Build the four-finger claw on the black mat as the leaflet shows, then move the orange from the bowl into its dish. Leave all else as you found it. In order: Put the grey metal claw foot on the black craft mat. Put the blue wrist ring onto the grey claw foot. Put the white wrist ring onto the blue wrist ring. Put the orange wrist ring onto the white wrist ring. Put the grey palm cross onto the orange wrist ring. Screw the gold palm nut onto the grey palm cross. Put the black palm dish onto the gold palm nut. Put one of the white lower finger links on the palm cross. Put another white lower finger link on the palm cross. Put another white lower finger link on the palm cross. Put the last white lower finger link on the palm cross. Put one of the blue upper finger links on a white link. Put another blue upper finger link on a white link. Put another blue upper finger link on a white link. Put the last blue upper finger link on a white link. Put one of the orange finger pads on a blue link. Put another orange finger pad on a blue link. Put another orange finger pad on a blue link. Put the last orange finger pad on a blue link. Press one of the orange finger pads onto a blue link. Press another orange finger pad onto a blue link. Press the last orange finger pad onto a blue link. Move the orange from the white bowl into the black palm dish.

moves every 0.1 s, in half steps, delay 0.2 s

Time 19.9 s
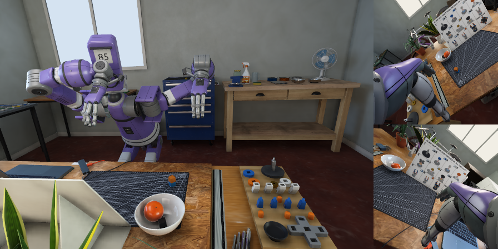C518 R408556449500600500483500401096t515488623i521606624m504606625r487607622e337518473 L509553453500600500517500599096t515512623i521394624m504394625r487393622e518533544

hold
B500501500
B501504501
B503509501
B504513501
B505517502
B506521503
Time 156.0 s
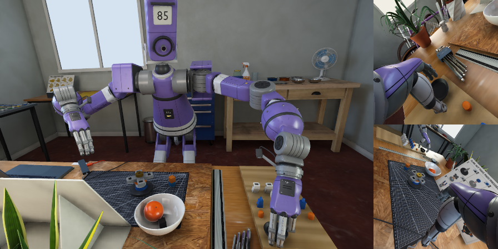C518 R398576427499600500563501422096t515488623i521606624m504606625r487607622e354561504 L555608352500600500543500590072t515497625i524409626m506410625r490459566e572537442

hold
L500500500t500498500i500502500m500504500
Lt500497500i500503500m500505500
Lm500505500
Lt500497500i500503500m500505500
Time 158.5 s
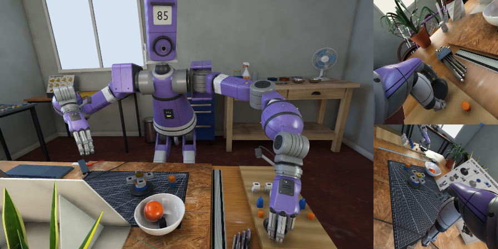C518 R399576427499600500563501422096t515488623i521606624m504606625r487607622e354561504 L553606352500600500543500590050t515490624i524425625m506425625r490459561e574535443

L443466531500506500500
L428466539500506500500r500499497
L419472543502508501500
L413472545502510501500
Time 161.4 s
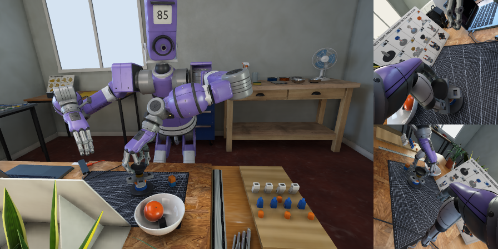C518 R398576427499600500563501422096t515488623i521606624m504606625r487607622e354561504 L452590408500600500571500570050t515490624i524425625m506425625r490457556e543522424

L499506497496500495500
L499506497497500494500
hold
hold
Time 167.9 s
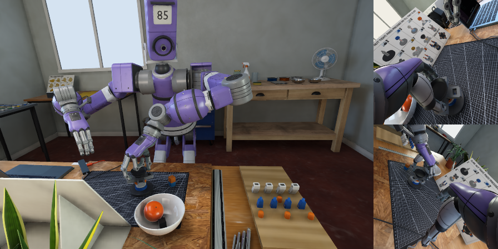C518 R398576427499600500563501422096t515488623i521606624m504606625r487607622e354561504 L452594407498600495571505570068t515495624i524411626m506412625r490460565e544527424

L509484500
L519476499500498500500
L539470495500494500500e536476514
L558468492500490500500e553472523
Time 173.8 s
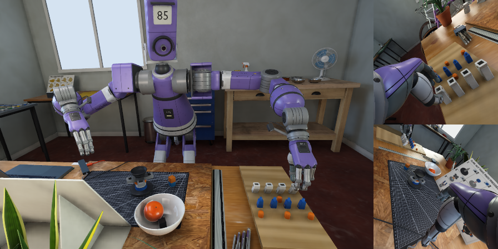C518 R398576427499600500563501422096t515488623i521606624m504606625r487607622e354561504 L587602390500600500510500599032t515477624i524430625m506429625r490460566e596528484

L500502500
hold
hold
Lt500496500i500505500m500505500
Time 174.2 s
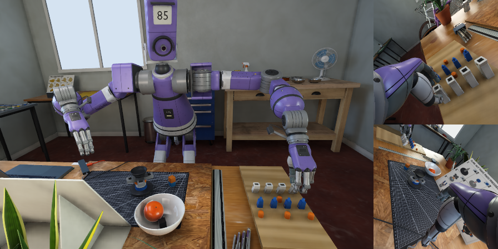C518 R398576427499600500563501422096t515488623i521606624m504606625r487607622e354561504 L587603390500600500510500599032t515477624i524430625m506429625r490460566e596529483

hold
Lt500496500i500505500m500505500
Lt500496500i500505500m500505500
Li500505500m500505500
Lt500497500i500505500m500505500
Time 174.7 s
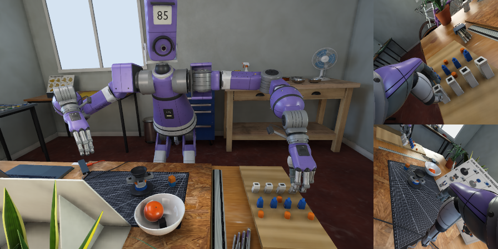C518 R398576427499600500563501422096t515488623i521606624m504606625r487607622e354561504 L587603390500600500510500599021t515472624i524436625m506435625r490460566e596529483

Lt500497500i500506500m500505500
Lt500501500i500506500m500505500
Lt500497499i499502499m500501499
Lt501492498i499502498m500501498r500500498
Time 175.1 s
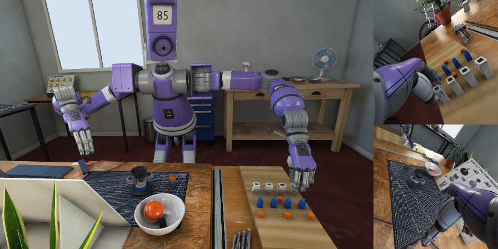C518 R398576427499600500563501422096t515488623i521606624m504606625r487607622e354561504 L587603390500600500510500599015t515471624i524440626m506440626r490460566e596529483

Lt501486496i499503498m500502498r500500497
Lt501488497m500504499
L500498500i499505498m500505498r500500497
L500492500i499506498r500500497
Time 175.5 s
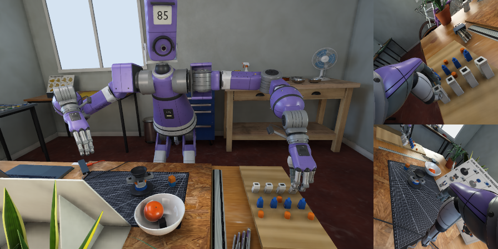C518 R398576427499600500563501422096t515488623i521606624m504606625r487607622e354561504 L587603390500600500510500599014t515469624i524440625m506440625r490460564e596529483

L500480500
L500468500r500500497
L496454500
L486442502500502500500
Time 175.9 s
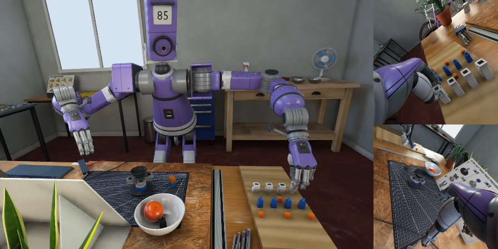C518 R398576427499600500563501422096t515488623i521606624m504606625r487607622e354561504 L587600390500600500510500599013t515469624i524441625m506440625r490459561e597528484

L470440502500506500500r500499497
L451448504500512500500
L430458504500516500500
L411474506502518501500r500499499
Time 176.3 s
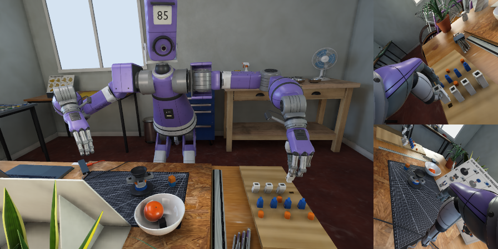C518 R399576427499600500563501422096t515488623i521606624m504606625r487607622e354561504 L580587391501600500515500599013t515469624i524441625m506440625r490459557e597527487

L400480506501522503500
L395482506499522502500
L398484505499522502500
L398486505501522503500
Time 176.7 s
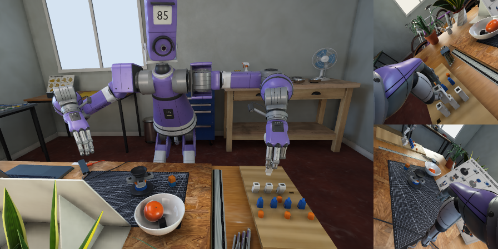C518 R398576427499600500563501422096t515488623i521606624m504606625r487607622e354561504 L559581393500600499530501595013t515469624i524441625m506440625r490458556e597527484

L397488507502522501500
Re501500498 L397488507500522500500e487488452
L397488507499522502500
L397486507499522502500
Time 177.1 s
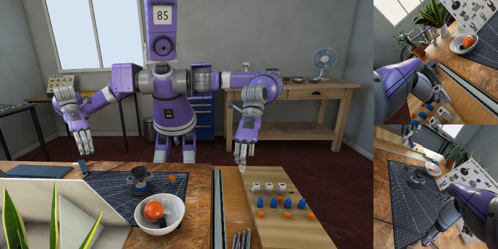C518 R398576427499600500563501422096t515488623i521606624m504606625r487607622e354561504 L536579395500600500546500589013t515469624i524441625m506440625r490458556e594525475

L397490507499524502500
L395490506499524502500
L395492506501522503500e464482431
L397494507499522502500
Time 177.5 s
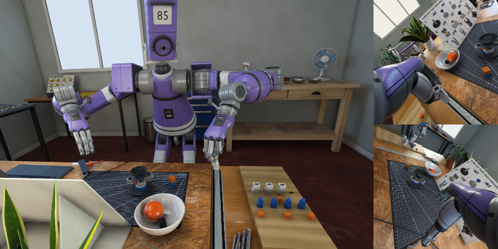C518 R399576427499600500563501422096t515488623i521606624m504606625r487607622e354561504 L513576396499600499561501580013t515469624i524441625m506440625r490458556e588523461

L395492506499522502500
L394494508499522502500
L395496506499522502500e439486432
L397498507499524502500
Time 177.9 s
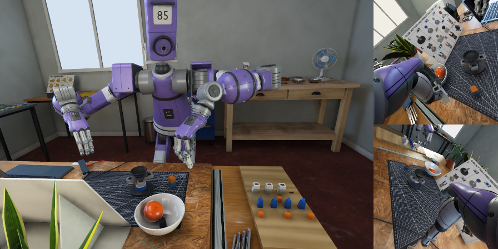C518 R398576427499600500563501422096t515488623i521606624m504606625r487607622e354561504 L490575398498600499573502568013t515469624i524441625m506440625r490458556e577520446

L397498507499524502500
L397500507499522502500
L397504507497522501500
L397506507497522501500e418502455
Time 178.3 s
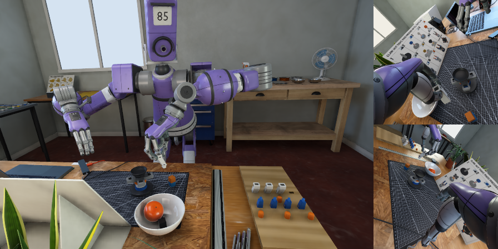C518 R399576427499600500563501422096t515488623i521606624m504606625r487607622e354561503 L467574400497600499584502554013t515469624i524441625m506440625r490458556e561519433

L400510506499520502500e417502461
L407516506499520502500e417506468
L427524507499516502500
L452528506499512502500
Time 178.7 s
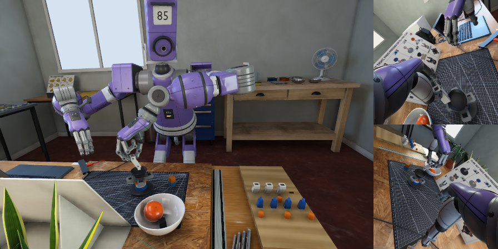C518 R398576427499600500563501422096t515488623i521606624m504606625r487607622e354561504 L445577402497600499592503540013t515469624i524441625m506440625r490458556e542520424

L476532508499508502500
L497528505
L508522506500502500500
L510512503
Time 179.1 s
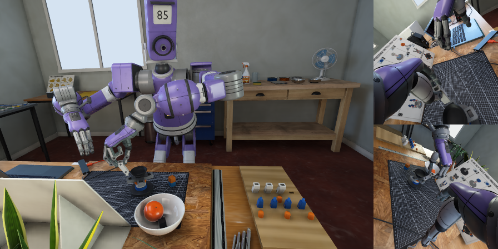C518 R398576427499600500563501422096t515488623i521606624m504606625r487607622e354561504 L438583404497600499594504534013t515469624i524441625m506440625r490458556e536524422

L508506502
hold
hold
hold
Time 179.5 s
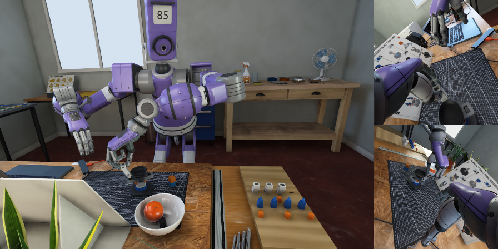C518 R398576427499600500563501422096t515488623i521606624m504606625r487607622e354561504 L440585404497600499594504533013t515469624i524441625m506440625r490458556e538525423

L500500500498498499500
L498502499
L498502499499498497500
L498502499500496496500
L498502499
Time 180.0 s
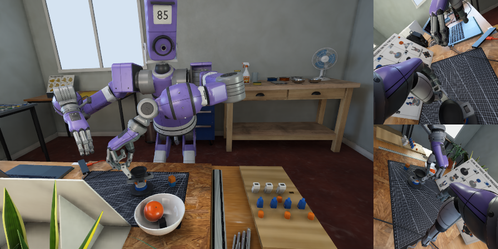C518 R398576427499600500563501422096t515488623i521606624m504606625r487607622e354561504 L440585404497600498594503534013t515469624i524441625m506440625r490458556e537525423

L500502500499498497500t502489497i499505499r500499500
hold
hold
hold
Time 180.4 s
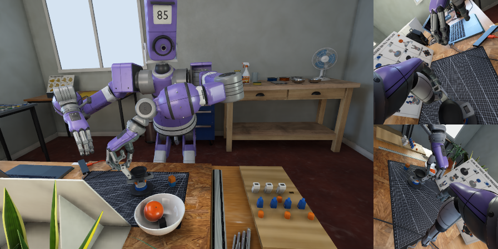C518 R398576427499600500563501422096t515488623i521606624m504606625r487607622e354561504 L440586404500600498593501536013t515469624i524440625m506440625r490457556e536524422

L500502500
L500504500
L500508500503502499500
L500512500
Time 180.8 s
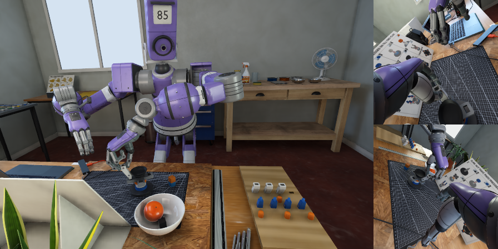C518 R398576427499600500563501422096t515488623i521606624m504606625r487607622e354561504 L440586404500600498593501536013t516469624i524440626m506440625r490457556e536524422

L500514500
L502516501
L503516499
Lt500492498i499507497
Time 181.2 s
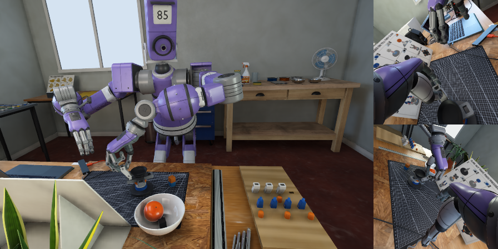C518 R398576427499600500563500422096t515488623i521606624m504606625r487607622e354561504 L439587404500600499594501535013t516468623i524439626m506440625r490457556e535525422

L504510500
hold
hold
L503506499
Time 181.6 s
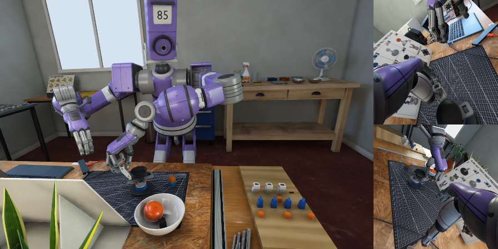C518 R398576427499600500563500422096t515488623i521606624m504606625r487607622e354561504 L439588404500600499594501535013t517467623i524439625m506440625r490457556e535526422

L503502499
L503498499
L503498499
L502498501
Lt499495499i499505499m500503499
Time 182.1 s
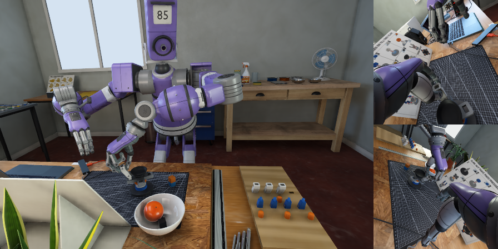C518 R399576427499600500563501422096t515488623i521606624m504606625r487607622e354561504 L440588404500600499594500535013t516468624i524440625m506440625r490457556e535526422

hold
Li499504499
hold
L501500498502498501500
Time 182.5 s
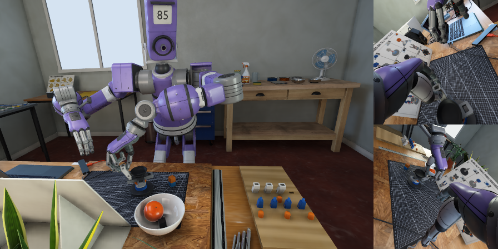C518 R398576427499600500563501422096t515488623i521606624m504606625r487607622e354561504 L440587404500600499594500535013t515469624i524440625m506440625r490457556e536525422

L502500496505496503500
L502498496508496506500
L505496496508494506500
L505496496506494505500e506496501
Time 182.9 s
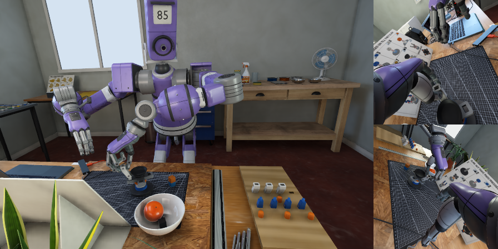C518 R398576427499600500563501422096t515488623i521606624m504606625r487607622e354561504 L440587404499600501593500537014t515469624i524440625m506440625r490457556e536526422

L502498496504496505500
L501498498504498502500
hold
hold
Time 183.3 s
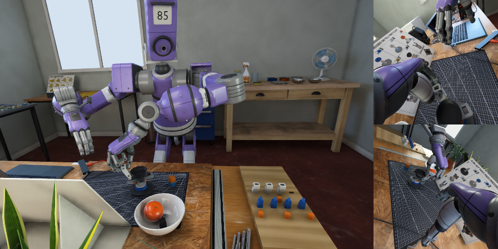C518 R398576427499600500563501422096t515488623i521606624m504606625r487607622e354561504 L440587403495600506591502540014t515469624i524440625m506440625r490457556e538526423

L500500500500498500500
L497500501501496498500
L497500501499496497500
L500500500499494497500
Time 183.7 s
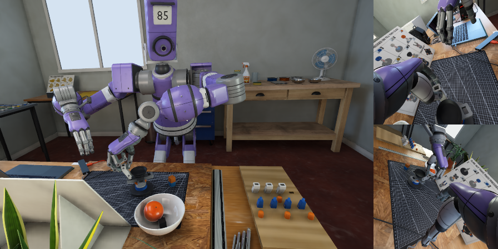C518 R398576427499600500563501422096t515488623i521606624m504606625r487607622e354561504 L440586403495600507591502542014t515469624i524441625m506440625r490457556e537526423

L500500500501494498500
L499500502501496498500t501493498
hold
hold
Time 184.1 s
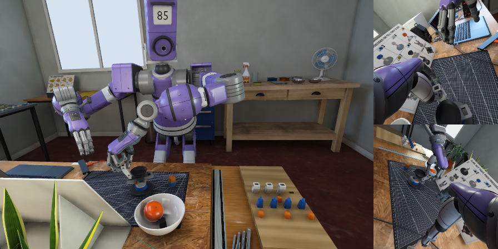C518 R398576427499600500563501422096t515488623i521606624m504606625r487607622e354561504 L440586403496600507589500545014t515469624i524441625m506440625r490457556e537525422

hold
hold
L500502500
L501506498
L501508498
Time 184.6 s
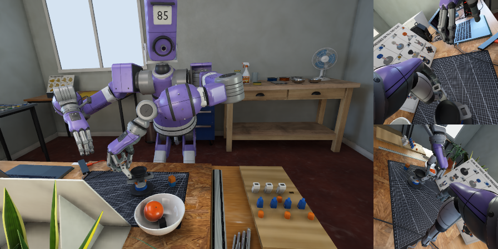C518 R398576427499600500563501422096t515488623i521606624m504606625r487607622e354561504 L440587403497600506589500545013t515469624i524440625m506440625r490457556e537525422

L500510500
L500514500
L500512500
L500508500
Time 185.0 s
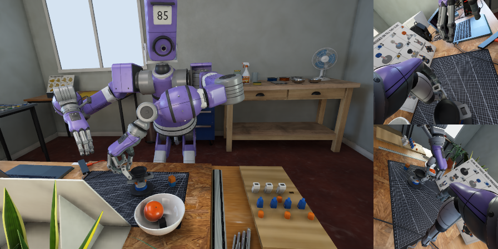C518 R398576427499600500563501422096t515488623i521606624m504606625r487607622e354561504 L440589403497600507589500545013t515469624i524440625m506440625r490457556e536527422

hold
hold
hold
Lt501497499i500502500m500501500
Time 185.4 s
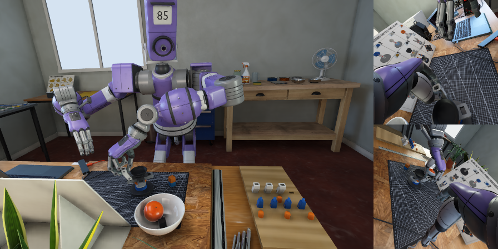C518 R398576427499600500563501422096t515488623i521606624m504606625r487607622e354561504 L440590403497600507589500545015t515470624i524440626m506439625r490457556e536527422

Lt500499500i500501500m500501500
Lt500501500i500499500m500499500
Lt500502500i500498500m500498500
Lt500502500i500497500m500497500
Lt500503500i500497500m500497500
Lt500506500i500492500m500493500r500502504
Lt500505500m500493500r500501505
Lr500501505
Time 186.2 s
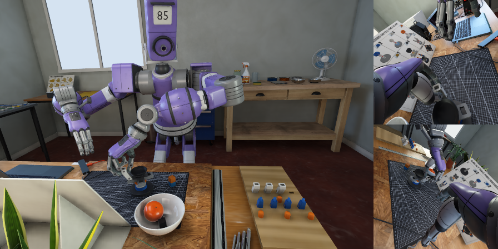C518 R398576427499600500563501422096t515488623i521606624m504606625r487607622e354561504 L440590403497600507589500545020t515472624i524437626m506437625r490457556e536527422

Lr500501505
Li499499500r500501504
Lr500501504
hold
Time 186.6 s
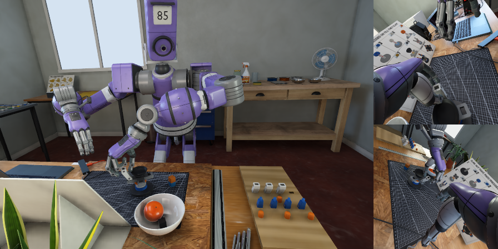C518 R398576427499600500563501422096t515488623i521606624m504606625r487607622e354561504 L440590403497600507589500545031t515476624i524430626m506430625r490459563e536527422

hold
L500498500
L500496500
L503488499500498500500
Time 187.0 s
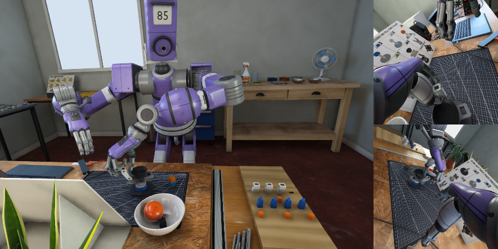C518 R398576427499600500563501422096t515488623i521606624m504606625r487607622e354561504 L440590403497600507589500545032t515476624i523430626m506430625r490460566e536527422

L510478498
L526470498500494500500
L548468498501490498500
L570472496501486498500e563476522
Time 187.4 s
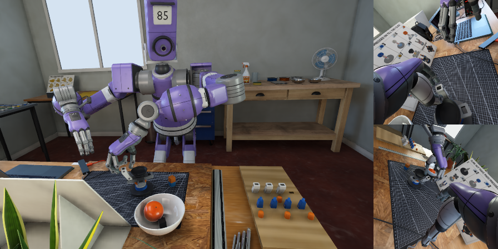C518 R398576427499600500563500422096t515488623i521606624m504606625r487607622e354561504 L443586403497600506588500548032t515477624i523430626m506430625r490460566e539525423

L587482493499482497500e575480530
L601492492499480497500e583490539
L605498494501478498500e582494545
L607502493501476498500
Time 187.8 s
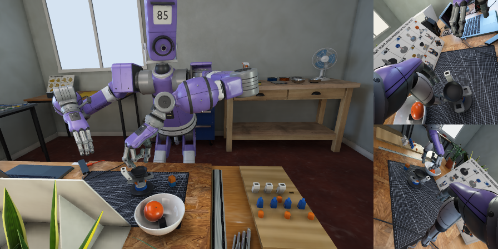C518 R398576427500600500563500422096t515488623i521606624m504606625r487607622e354561504 L458581402497600505582499557032t515477624i523430626m506430625r490460566e551522427

L607502493499478497500
L606504492499478497500
L606506492499478497500
L607508493499478497500e561502568
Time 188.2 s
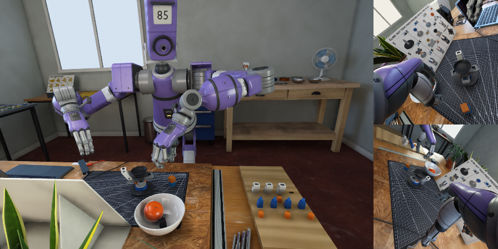C518 R398576427500600500563500422096t515488623i521606624m504606625r487607622e354561504 L485581399497600504569499572032t515477624i523430626m506430625r490460566e573522442

L607508493500478496500
L605508494499478497500
L606512492501478498500
L604510491499478497500
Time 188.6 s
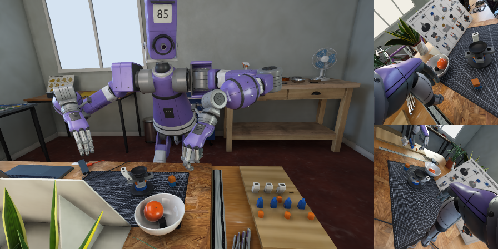C518 R398576427500600500563500422096t515488623i521606624m504606625r487607622e355561504 L505583398498600503558498581032t515477624i523430626m506430625r490460566e583523453

L606512492499478497500
L607514493499478497500
L603514493499478497500
L603516493498478499500
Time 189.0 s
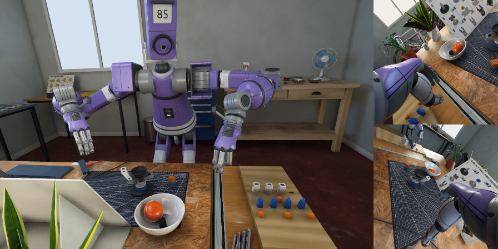C518 R398576427500600500563500422096t515488623i521606624m504606625r487607622e355561504 L532586395499600502541498591032t515477624i523430626m506430625r490460566e593526471

L605518494498478499500
L606518492499478497500
L606520492499478497500e507510533
L599520493498478499500
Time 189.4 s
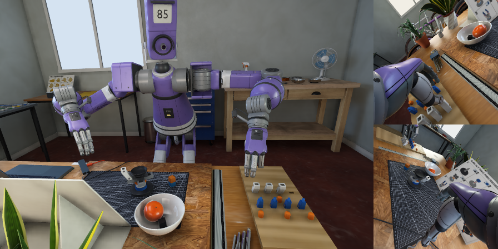C518 R399576427499600500563500422096t515488623i521606624m504606625r487607622e355561504 L555590393499600501526499597032t515477624i523430626m506430625r490460566e596526481

L584516494498482499500
L568514495499486497500
L545510496498490499500
L523506499500494500500
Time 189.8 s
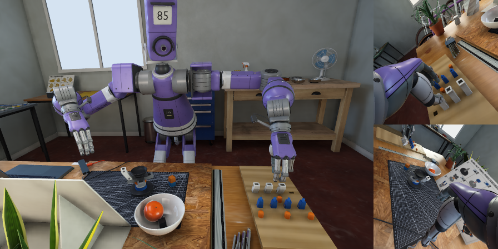C518 R399576427499600500563500422096t515488623i521606624m504606625r487607622e354561504 L572593392499600500513500599032t515477624i523430626m506430625r490460566e597528485

L509502500
hold
hold
hold
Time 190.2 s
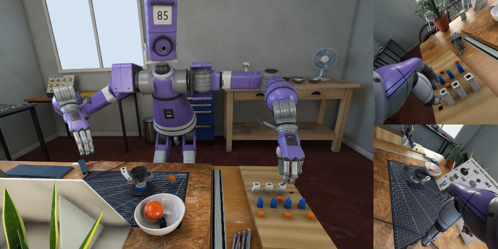C518 R398576427499600500563501422096t515488623i521606624m504606625r487607622e354561504 L577594391499600500510500600032t515477624i523430626m506430625r490460566e597528486

L498506499
L498512499
L497522501498500499500
L497528501
L497530501
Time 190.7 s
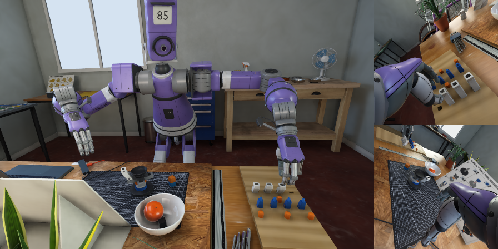C518 R398576427499600500563501422096t515488623i521606624m504606625r487607622e354561504 L577597391500600500510500600032t515477624i523430626m506430625r490460566e597528485

L500528500
L500520500
L500512500
hold
